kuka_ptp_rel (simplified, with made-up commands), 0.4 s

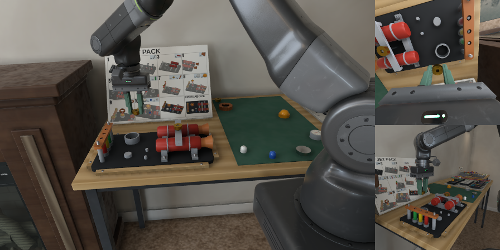R joints -47 53 65 0 63 -122, 524 403 914, 0 -1 -100, 19 98 -1, 25. Torso joints 470. Camera -235 312 1229, 89 -9 -45, -13 -99 -4

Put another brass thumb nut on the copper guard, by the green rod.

PTP_REL {A1 -4.50, A2 6.82, A3 -13.93, A4 0.04, A5 7.25, A6 -1.61}
GRIP(0.0)
